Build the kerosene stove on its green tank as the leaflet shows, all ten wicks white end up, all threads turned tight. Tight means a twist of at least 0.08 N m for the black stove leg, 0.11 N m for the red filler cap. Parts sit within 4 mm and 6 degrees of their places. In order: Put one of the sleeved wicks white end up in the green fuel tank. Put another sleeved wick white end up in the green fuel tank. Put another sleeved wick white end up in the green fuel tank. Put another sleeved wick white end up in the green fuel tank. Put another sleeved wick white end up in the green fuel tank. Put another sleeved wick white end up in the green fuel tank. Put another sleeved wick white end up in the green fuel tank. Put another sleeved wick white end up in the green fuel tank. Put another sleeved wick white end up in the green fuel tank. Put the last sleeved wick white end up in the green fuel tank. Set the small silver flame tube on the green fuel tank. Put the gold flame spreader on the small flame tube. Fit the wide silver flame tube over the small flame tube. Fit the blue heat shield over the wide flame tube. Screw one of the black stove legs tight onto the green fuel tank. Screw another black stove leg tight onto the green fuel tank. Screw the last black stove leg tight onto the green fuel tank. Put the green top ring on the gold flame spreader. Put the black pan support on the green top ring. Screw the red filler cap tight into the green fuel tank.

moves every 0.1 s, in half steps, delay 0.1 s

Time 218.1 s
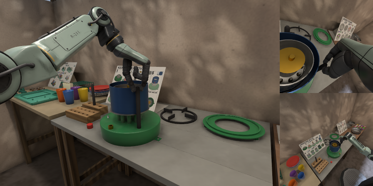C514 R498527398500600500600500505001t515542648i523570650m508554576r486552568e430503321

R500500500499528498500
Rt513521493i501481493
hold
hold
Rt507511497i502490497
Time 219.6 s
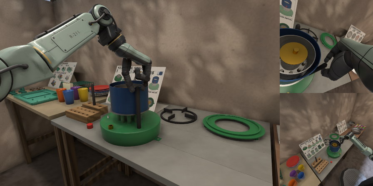C514 R498527398500600499594500533012t517534648i521578650m508553582r486549574e428503318

R500500500501464502500
R500500500501464502500m500500503r500500502
R500500500502468499500
R500500500502480499500m500500502
R500500500m500500502r500500501
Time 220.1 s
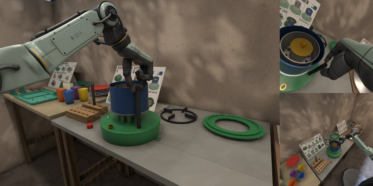C514 R498527398501600500579500561012t519535649i520578650m508553587r486549579e427503315

hold
Rm500499502
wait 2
Rt500504500i500497500
Rt500506500i500496500
Ri500495500
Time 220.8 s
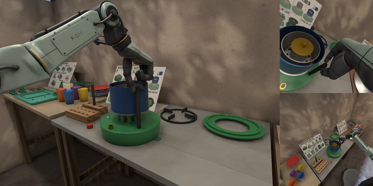C514 R498527398500600500579500562009t519536649i521577650m508552590r486549580e426503315

Rt500505500i500495500
Rt500501500i500495500
Rt500502499i500499499
Rt501510497i501491497m500500498r500500498
Rt502519494i503483494m500499496r500500496
Rt503524491i504478491
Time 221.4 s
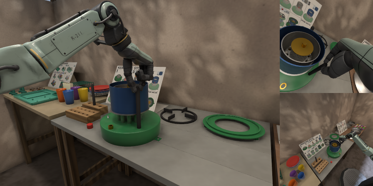C514 R498527398500600500579500562002t519541649i521572650m508552589r486549579e426503315

Ri504479492m500500496r500500496
R500498500500508500500i504479492m500500496r500500497
R500498500500522500500m500500496r500500497
R501498502498530501500m500500496r500501497
R501498502498532501500
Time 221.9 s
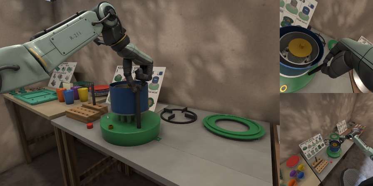C514 R498527398500600500585500553001t519542648i523571650m508552582r486549573e426503315

R500498500500534500500m500500496r500501497
R500498500500534500500
R502498499500532500500t507523492m500501497r500501497
R502498499500532500500
R500498500498534501500
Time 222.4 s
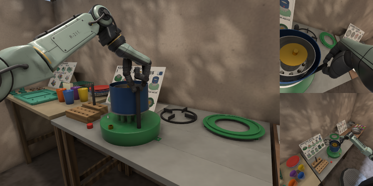C514 R498527398500600500596500527000t515542648i523570650m508552578r486550569e428503318

R500498500497534500500t510524492m500501499r500501499
R500498497499534498500
R500498497500534500500
R500498497498526501500t514523492
hold
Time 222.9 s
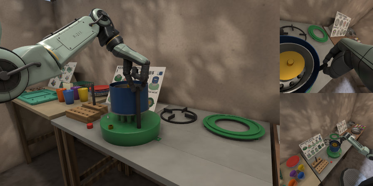C514 R498527398500600500600500492000t512542648i524569649m508554576r486552567e431502324

Rt517523492
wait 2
Rt509512497i500491497
R500496497t499500500i500499500
Rt500499500i500501500
R499496496
